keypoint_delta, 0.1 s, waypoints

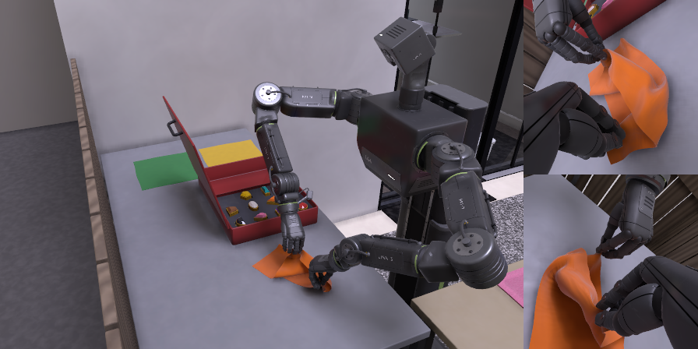R 90 873 1039, 1 100 -1, 21 -1 -98, 0, tips 13 32 105, 19 43 106, 3 40 105, -11 38 102, -23 39 92. L 155 901 935, -1 100 0, 79 1 -61, 0, tips 11 -37 104, 18 -41 105, 4 -43 107, -11 -38 103, -23 -40 92. Base. Camera 951, -1 51 86, 100 2 0

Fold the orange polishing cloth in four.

R500500500499501500500501500t501512496i498492497m500497499r500500500l500500500 L500500499503501498496501504t503489497i499505498m500505497r500500500l499499500 B501501501
